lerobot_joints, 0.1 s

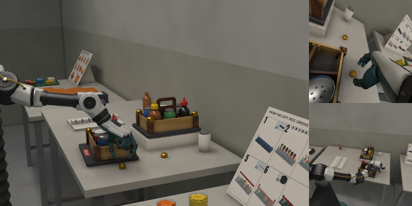R joints 16 50 55 37 -46 18, 419 -701 906, 0 0 -100, 77 -63 0, 46, tips 15 16 125, 24 77 125, 6 77 125, -9 40 66, -21 39 59. Torso joints 457. Base. Camera -259 -1998 1431, 52 82 -23, 84 -54 -2
{"j1.pos": 15.7, "j2.pos": 50.0, "j3.pos": 55.0, "j4.pos": 37.1, "j5.pos": -46.5, "j6.pos": 18.0, "grip.pos": 47, "thumb_x.pos": 15.5, "thumb_y.pos": 16.5, "thumb_z.pos": 124.5, "index_x.pos": 23.9, "index_y.pos": 77.0, "index_z.pos": 125.5, "middle_x.pos": 6.4, "middle_y.pos": 77.1, "middle_z.pos": 125.4, "ring_x.pos": -9.5, "ring_y.pos": 40.1, "ring_z.pos": 66.3, "little_x.pos": -21.2, "little_y.pos": 38.8, "little_z.pos": 59.1, "t1.pos": 457.0, "forward.pos": 0.0, "left.pos": 0.0, "turn_left.pos": 0.0}

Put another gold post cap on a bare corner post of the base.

{"j1.pos": 17.2, "j2.pos": 48.7, "j3.pos": 52.2, "j4.pos": 36.5, "j5.pos": -45.0, "j6.pos": 16.3, "grip.pos": 44, "thumb_x.pos": 15.5, "thumb_y.pos": 19.5, "thumb_z.pos": 124.5, "index_x.pos": 23.9, "index_y.pos": 75.0, "index_z.pos": 125.5, "middle_x.pos": 6.4, "middle_y.pos": 75.1, "middle_z.pos": 125.4, "ring_x.pos": -9.5, "ring_y.pos": 40.1, "ring_z.pos": 66.4, "little_x.pos": -21.0, "little_y.pos": 38.8, "little_z.pos": 59.2, "t1.pos": 457.0, "forward.pos": 0.0, "left.pos": -0.1, "turn_left.pos": 0.0}
